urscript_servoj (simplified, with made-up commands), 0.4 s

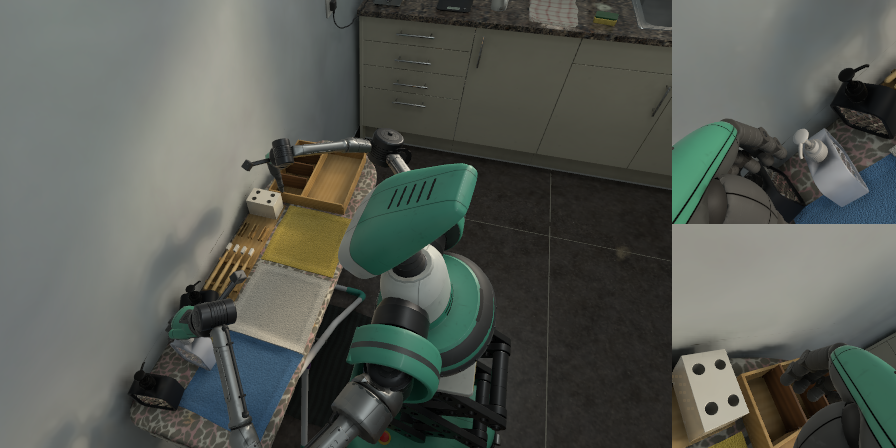R joints 98 61 -67 106 -130 107 -96, 572 -339 949, 2 -3 -100, 62 -78 4, 78, tips 15 0 124, 21 93 125, 4 94 125, -13 93 121, -28 95 107. L joints 102 69 -62 121 76 -86 44, 514 230 997, 0 0 -100, -99 11 0, 84, tips 15 1 125, 21 -97 126, 4 -99 125, -12 -99 122, -28 -99 105. Torso joints 148. Base. Camera 48 550 1903, 23 -61 -76, -95 -30 -5
right: servoj([1.7058, 1.0598, -1.1765, 1.8563, -2.2624, 1.8739, -1.6736])
right: rq_move(47)
right: set_thumb([0.015, 0.000, 0.124])
right: set_index([0.021, 0.093, 0.125])
right: set_middle([0.004, 0.094, 0.125])
right: set_ring([-0.013, 0.093, 0.121])
right: set_little([-0.028, 0.095, 0.107])
left: servoj([1.7849, 1.2006, -1.0840, 2.1085, 1.3309, -1.5000, 0.7595])
left: rq_move(32)
left: set_thumb([0.015, 0.001, 0.125])
left: set_index([0.021, -0.097, 0.126])
left: set_middle([0.004, -0.099, 0.125])
left: set_ring([-0.012, -0.099, 0.122])
left: set_little([-0.028, -0.099, 0.105])
set_torso([0.148])
set_base([0.000, 0.000, 0.0000])

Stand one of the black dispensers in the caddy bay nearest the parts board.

right: servoj([1.7277, 0.9252, -1.1759, 1.8990, -2.2337, 1.8487, -1.7413])
right: rq_move(73)
right: set_thumb([0.015, 0.009, 0.124])
right: set_index([0.021, 0.088, 0.125])
right: set_middle([0.004, 0.091, 0.125])
right: set_ring([-0.013, 0.090, 0.121])
right: set_little([-0.027, 0.091, 0.109])
left: servoj([1.7410, 1.2921, -1.0497, 1.9854, 1.4090, -1.4059, 0.4988])
left: rq_move(43)
left: set_thumb([0.015, 0.000, 0.125])
left: set_index([0.021, -0.092, 0.125])
left: set_middle([0.004, -0.093, 0.125])
left: set_ring([-0.012, -0.092, 0.122])
left: set_little([-0.028, -0.096, 0.106])
